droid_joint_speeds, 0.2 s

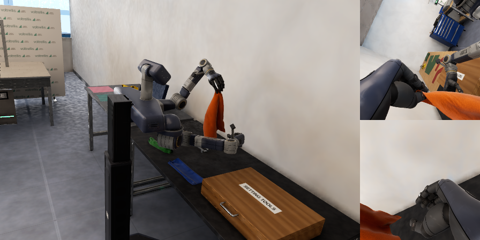R joints -42 68 86 102 13 -101 -1, 566 -86 1120, 17 96 -21, 98 -18 0, 32, tips 15 23 124, 21 71 125, 4 70 125, -13 71 122, -28 73 109. L joints 15 96 -16 49 102 -107 -66, 526 73 1353, 23 -55 -81, 41 80 -43, 0, tips 12 -39 125, 21 -48 125, 3 -49 126, -13 -47 122, -28 -49 110. Torso joints 596. Base. Camera -475 -1376 1799, 43 83 -35, 90 -43 8

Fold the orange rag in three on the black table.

[0.00, 0.00, 0.00, 0.00, 0.00, 0.00, 0.00, 0.66, 0.000, 0.000, 0.000, 0.000, 0.000, 0.000, 0.000, 0.000, 0.000, 0.000, 0.000, 0.000, 0.000, 0.000, 0.000, 0.00, 0.00, 0.00, 0.00, 0.00, 0.00, 0.00, 1.00, 0.000, 0.000, 0.000, 0.000, 0.000, 0.000, 0.000, 0.000, 0.000, 0.000, 0.000, 0.000, 0.000, 0.000, 0.000, 0.000, 0.000, 0.000, 0.00]
